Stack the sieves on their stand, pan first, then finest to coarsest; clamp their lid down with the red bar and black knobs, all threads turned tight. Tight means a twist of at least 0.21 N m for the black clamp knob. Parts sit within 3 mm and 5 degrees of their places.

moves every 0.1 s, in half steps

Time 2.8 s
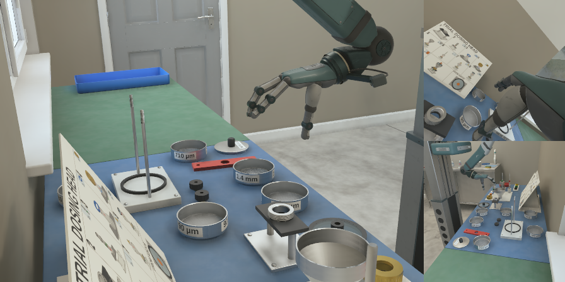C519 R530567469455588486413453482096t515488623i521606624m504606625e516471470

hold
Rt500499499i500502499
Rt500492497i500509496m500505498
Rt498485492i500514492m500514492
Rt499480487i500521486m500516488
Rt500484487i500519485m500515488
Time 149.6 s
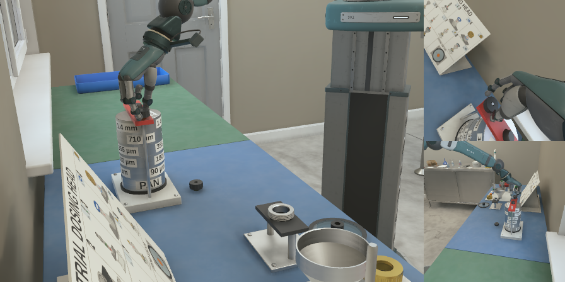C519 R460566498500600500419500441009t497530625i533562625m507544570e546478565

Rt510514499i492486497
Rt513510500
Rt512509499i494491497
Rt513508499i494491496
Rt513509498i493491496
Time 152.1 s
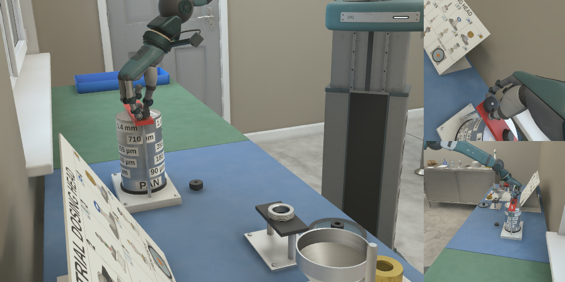C519 R460566498500600500419500441008t502529625i528560625m507544570e546478565

Rt513511497i493491496
Rt514512497i493491496
Rt513513496i493490495
Rt512514496
Rt510514496i496488496
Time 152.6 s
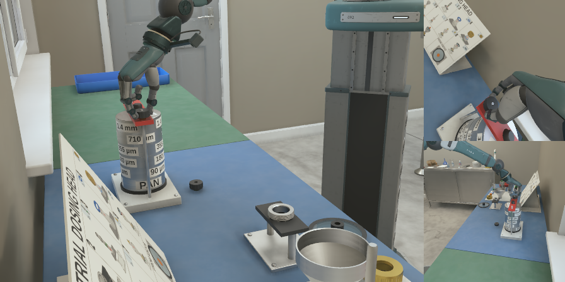C519 R460566498500600500419500441014t510526625i519565625m507544570e546478565

Rt503499499i498503500
Rt501496499i500506500
Rt500496500
Rt495498500i505502500
Rt489502500i510498500
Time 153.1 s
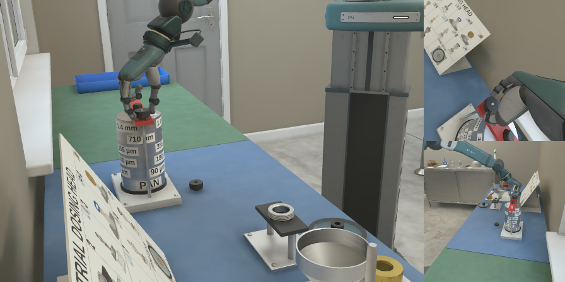C519 R460566498500600500419500441021t509521624i521570625m507544570e546478565

Rt486507500i513494500
Rt488508500i511493500
Rt497510500i504491499
Rt506512500i497488498
Rt511514499i492486497
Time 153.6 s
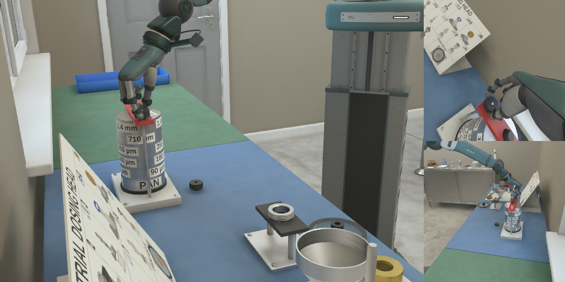C519 R460566498500600500419501441005t499532625i532559624m507544570e546478565

Rt513509500
hold
Ri494491497
hold
Rt511510499
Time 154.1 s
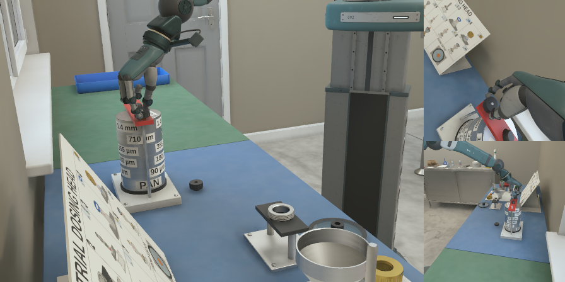C519 R460566498500600500419500441007t501530625i529560625m507544570e546478565

Ri495491496
Ri495491496
Rt512510498
hold
Rt509513498i496489496
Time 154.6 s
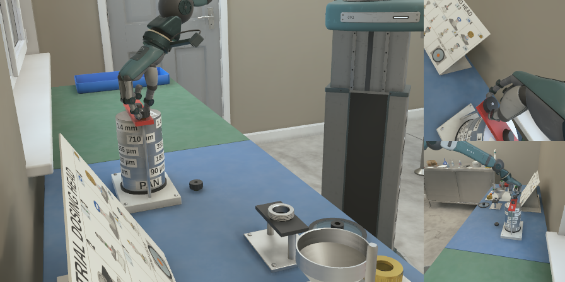C519 R460566498500600500419500441009t502529624i528561625m507544570e546478565

Rt504508499i499495498
Rt498500500i502502500
Rt497497500i503505500
Rt501496500i500506500
Rt507494500i494507500
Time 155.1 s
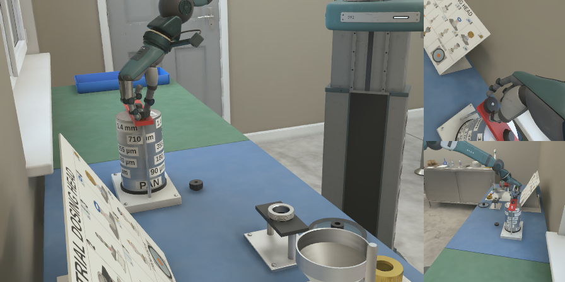C519 R460566497500600500419500441014t500526624i529566625m507544570e546478565

Rt512494500i488506500
Rt513495500i487504500
Rt499501500i501500500
Rt503500500i497501500m500499503
Rt504500500i497501500m500499504
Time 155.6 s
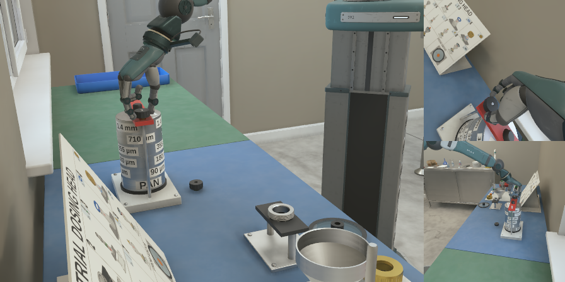C519 R460566498500600500419500441020t511522625i519571625m507544572e546478565

R500498500t506496500i496504501
R500488500t503492500i498508500
R501476502t501497500i499503500
R519468514t500493500i499507500
R544468531498500501500
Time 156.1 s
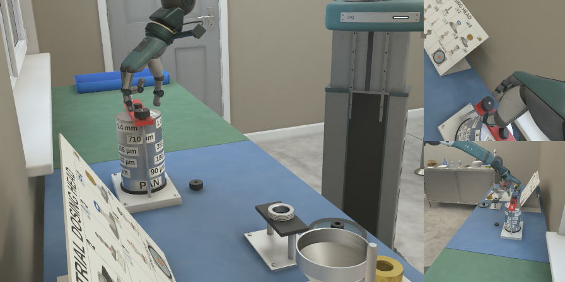C519 R462561500500600500419500441032t515515625i515579626m507543574e547472566

R568478548i500505500
R583494560
R581522557
R569552550
R547580534
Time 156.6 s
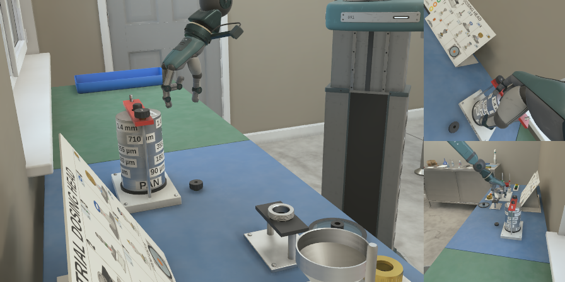C519 R482566514499600499419499441036t515512625i515582626m507543574e554452571

R524598518
R510610508
R508610504
R509602506
R506590506
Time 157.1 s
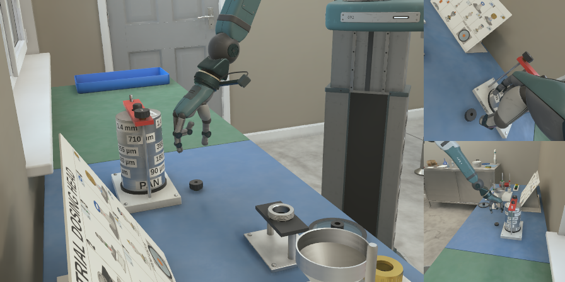C519 R485595516500600500419500441036t515512625i515582626m507543574e548468567

R503572505
R502552503
R501536502
R500530500
R500518500
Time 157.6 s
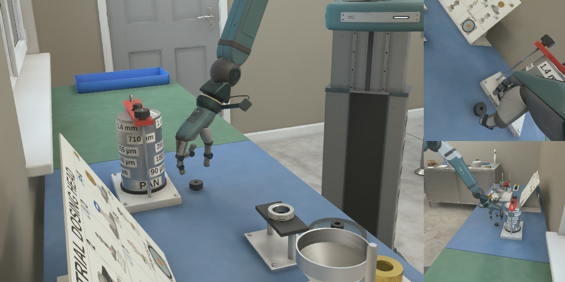C519 R486607517500600500419500441036t515512625i515582626m507543574e546480565

R500506500
hold
hold
R500508500
R499520498
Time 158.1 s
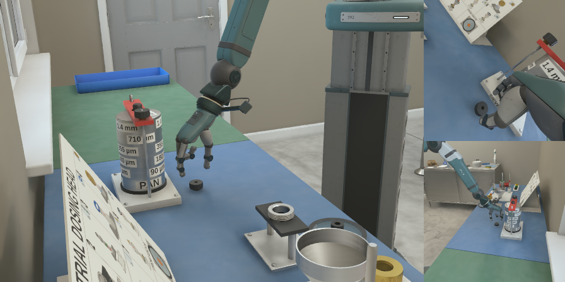C519 R486609516500600500419500441036t515512625i515582626m507543574e546481565

R500534500
R500542500
R500538500
R500528500
hold
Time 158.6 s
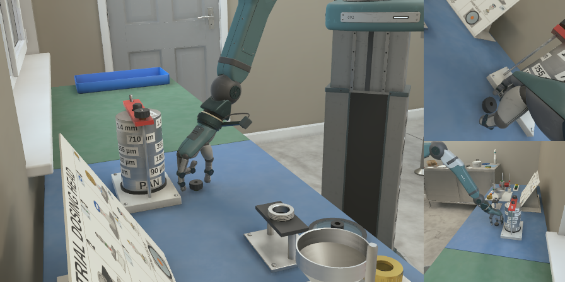C519 R486618516500600500419500441036t515512625i515582626m507543574e545490564

R500504500
hold
Rt500513500i500488500
hold
Rt500513500i500488500
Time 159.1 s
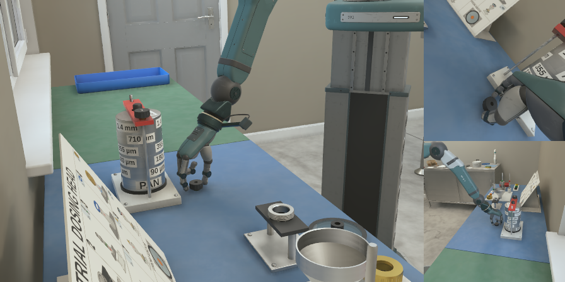C519 R486618516500600500419500441021t515522625i515572626m507543574e545491564

Rt500511500i500488500
Rt500502499i500496499
Rt501506498i501492498m500500498
Rt501511496i502488496m500500497
Rt501513497m500500497
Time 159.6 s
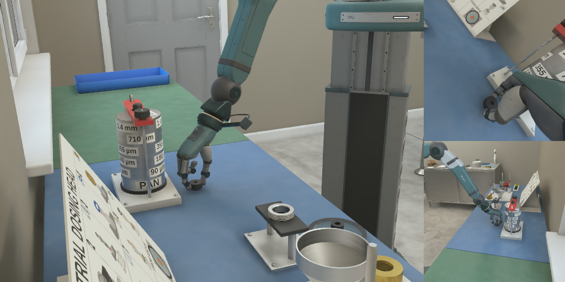C519 R486618516500600500419500441014t515526624i516567625m507543572e545491564

Rt501513497i501487497m500500497
Rm500500497
Rm500500497
Ri502488497m500500497
hold
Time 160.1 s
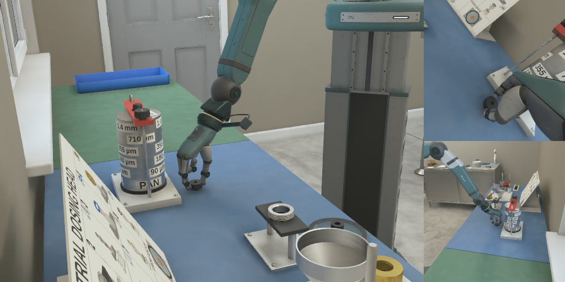C519 R486618516500600500419500441014t515526624i515567625m507544567e545491564

R500492500m500500497
R500480500
R498462508
R497440521500504500500m500501498
R493422533500506500500
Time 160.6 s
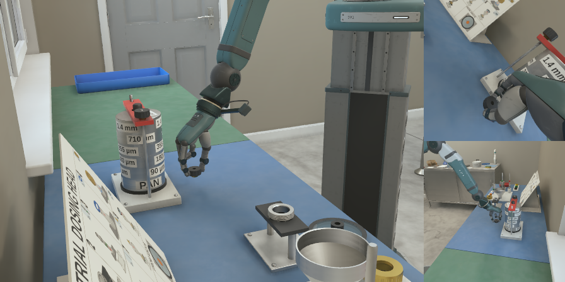C519 R485607519499600499418499443015t515526624i515567625m507544564e545483566

R491414544500508500500
R487412549502508499500
R480410549502508499500
R470410542502510499500
R458412535500510500500
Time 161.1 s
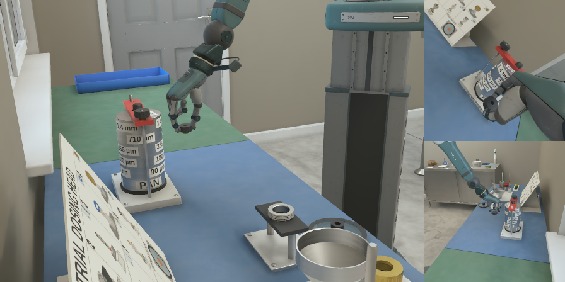C519 R479583531500600500414499449015t515526624i515567625m507545563e547461574

R447416525500508500500
R437418518502508499500
R430422510502506499500
R428424507500506500500
R427430505500506500500
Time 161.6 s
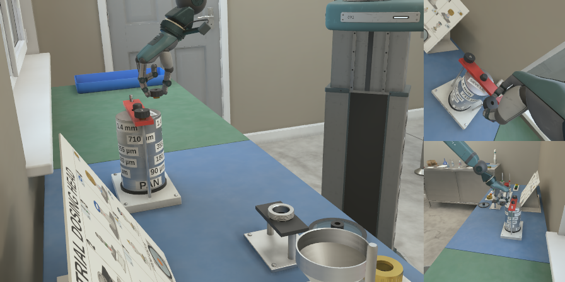C519 R462562534500600500411500455015t515526624i515567625m507545563e547453581

R428438504500506500500
R438462500
R451496494
R467518493498502501500
R482520495
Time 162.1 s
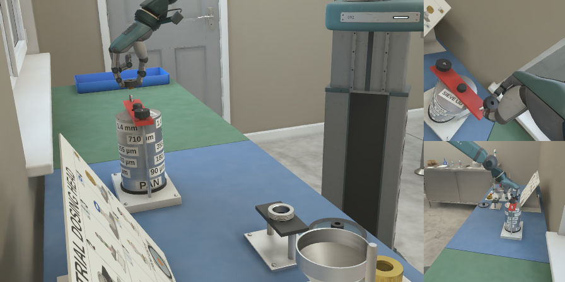C519 R448558533500600500409500458015t515526624i515567625m507545563e543460582

R494514499
hold
hold
hold
R500502500
R500506500
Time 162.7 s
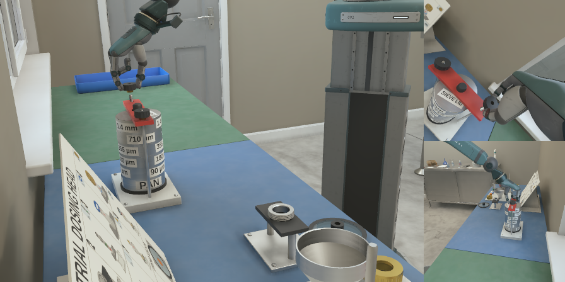C519 R448559533500600500409500458015t515526624i515567625m507545563e542462581

R501510502
R501512502
R502512499
R502510499
R500510500
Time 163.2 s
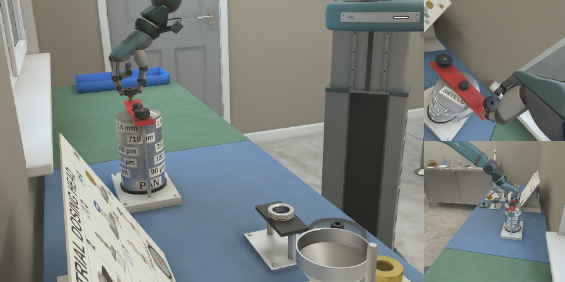C519 R448562533500600500409500458015t515526624i515567625m507545563e542464581

R500510500
R500508500
R500508500
R500508500
R500506500
